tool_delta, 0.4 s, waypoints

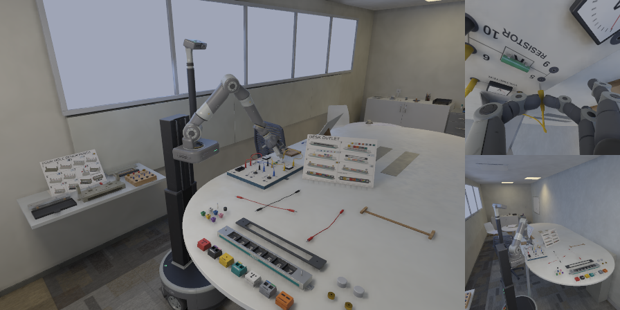R 347 724 1910, 59 80 -9, 18 -2 98, 4, tips 0 -15 158, 30 94 177, 0 12 162, -30 94 177. Base. Camera 798, -1 35 94, 100 2 0

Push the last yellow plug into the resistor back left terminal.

R504502514500500500496t500509494i500499500m500488492r500500500 B500500500
